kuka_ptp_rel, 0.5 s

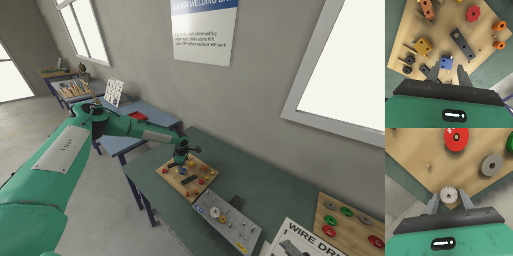R joints 81 65 -115 51 -71 62 -141, 565 -728 24, 1 0 -100, 84 54 0, 52. L joints 96 31 -126 84 100 -58 136, 649 219 63, 0 0 -100, -100 3 0, 44. Torso joints 739. Base. Camera 142 21 690, 81 22 -55, 26 -96 0

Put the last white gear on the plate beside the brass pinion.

R: PTP_REL {A1 1.77, A2 1.02, A3 -0.09, A4 1.93, A5 -1.27, A6 1.13, A7 1.45}
R: GRIP(31.5)
L: PTP_REL {A1 0.02, A2 0.03, A3 -0.01, A4 0.06, A5 -0.03, A6 0.02, A7 0.03}
